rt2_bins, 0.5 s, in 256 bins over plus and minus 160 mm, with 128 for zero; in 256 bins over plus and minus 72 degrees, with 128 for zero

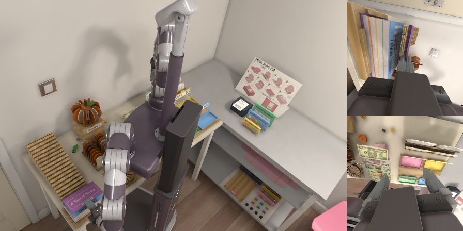R 205 -421 371, 0 0 -100, 1 -100 0, 94. L 132 360 133, 93 -32 -21, 20 -7 98, 3. Base. Camera -369 819 1434, 22 -67 -71, -89 -44 13

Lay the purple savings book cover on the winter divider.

0 128 128 128 128 128 128 0 129 128 121 128 128 128 255 128 128 128
